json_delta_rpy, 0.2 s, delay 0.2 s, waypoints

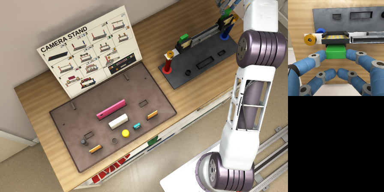R 835 -428 257, 1 0 -100, 1 100 0, 31, tips 18 -23 147, 18 24 147, -18 9 143, -18 -8 142. Camera 418 272 1097, 29 -19 -94, -54 -84 0

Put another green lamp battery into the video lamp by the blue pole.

{"arm": {"position": {"x": 0.0, "y": 0.0, "z": -10.0}, "rotation": {"roll": 0.1, "pitch": 0.3, "yaw": 0.5}, "grip": 0.13, "thumb": {"thumb_x": 0.0, "thumb_y": 11.2, "thumb_z": -3.3}, "index": {"index_x": 0.0, "index_y": -15.8, "index_z": -4.6}, "middle": {"middle_x": 0.0, "middle_y": -0.1, "middle_z": 0.0}, "ring": {"ring_x": 0.0, "ring_y": 0.1, "ring_z": 0.0}}}
